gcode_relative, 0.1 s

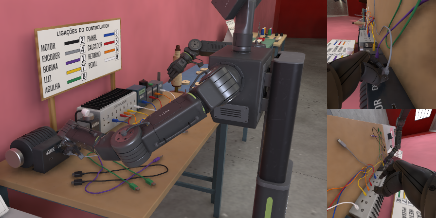R 450 -368 223, 58 5 -81, -9 100 0, 14, tips 12 21 104, 13 58 105, 6 36 62, -8 34 55, -18 33 50. L 641 213 50, 66 -4 -75, 2 100 -4, 3, tips 13 -28 104, 17 -50 105, 6 -38 53, -8 -36 47, -19 -35 42. Base. Camera -160 1190 652, 36 -87 -33, -92 -39 2

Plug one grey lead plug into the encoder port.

T1 G91 G1 X0.0 Y0.0 Z0.0 A0.0 B0.0 C0.0 S14.2
T2 G91 G1 X0.0 Y-0.4 Z-0.3 A0.0 B0.0 C0.0 S0.0
T2 M100 (thumb) -0.2 -1.1 -1.0
T2 M100 (index) 0.2 1.1 -0.9
